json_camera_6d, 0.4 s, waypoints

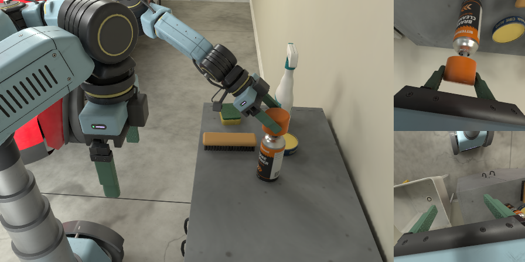R -114 45 505, 0 79 61, 8 -61 79, 110. L 205 -29 828, 74 65 20, 32 -59 74, 64. Camera 685, 0 -79 -61
{"right": {"position": [-0.114, 0.045, 0.505], "rotation": [-0.996, -0.054, 0.065, 0.085, -0.610, 0.788], "gripper": 0.110}, "left": {"position": [0.205, -0.029, 0.828], "rotation": [-0.597, 0.485, 0.639, 0.317, -0.589, 0.744], "gripper": 0.064}}

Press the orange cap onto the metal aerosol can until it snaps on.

{"right": {"position": [-0.114, 0.045, 0.505], "rotation": [-0.996, -0.054, 0.065, 0.085, -0.610, 0.788], "gripper": 0.110}, "left": {"position": [0.208, 0.000, 0.851], "rotation": [-0.590, 0.489, 0.642, 0.317, -0.591, 0.742], "gripper": 0.054}}
